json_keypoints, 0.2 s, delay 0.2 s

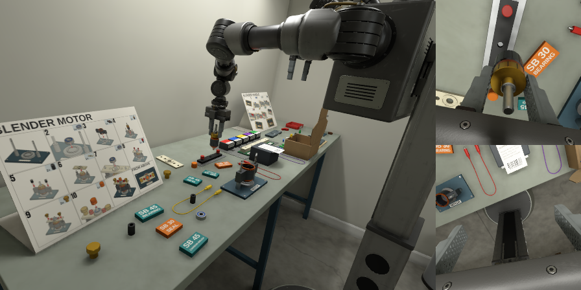R 377 -95 429, 0 0 -100, 0 -100 0, 110. L 600 133 138, 0 0 -100, -98 -19 0, 40. Base. Camera -152 878 447, 66 -68 -32, -68 -72 11
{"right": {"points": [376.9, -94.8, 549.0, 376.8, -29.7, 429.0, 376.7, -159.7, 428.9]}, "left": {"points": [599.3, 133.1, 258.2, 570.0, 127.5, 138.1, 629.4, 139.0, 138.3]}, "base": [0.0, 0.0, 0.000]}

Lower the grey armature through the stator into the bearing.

{"right": {"points": [375.6, -93.9, 549.2, 375.6, -28.9, 429.2, 375.5, -158.9, 429.2]}, "left": {"points": [503.4, 152.7, 291.8, 478.7, 147.7, 171.8, 528.3, 157.3, 171.8]}}
